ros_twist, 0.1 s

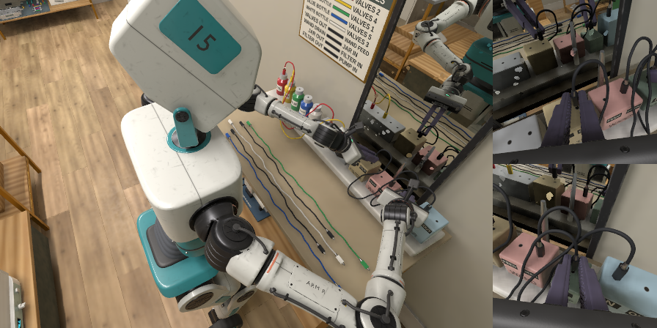R 677 -277 127, 78 25 -57, 31 -95 0, 13. L 678 -103 153, 78 -26 -57, -32 -95 0, 13. Base. Camera -33 -473 942, 29 55 -78, 88 -48 -1

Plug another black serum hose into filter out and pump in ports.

right_twist: {linear: {x: -0.006, y: -0.005, z: -0.009}, angular: {x: 0.00, y: 0.00, z: 0.00}}
right_gripper: {position: 0.000}
left_twist: {linear: {x: -0.008, y: 0.003, z: -0.017}, angular: {x: 0.00, y: 0.00, z: 0.00}}
left_gripper: {position: 0.000}
cmd_vel: {linear: {x: 0.000, y: 0.000}, angular: {z: 0.00}}
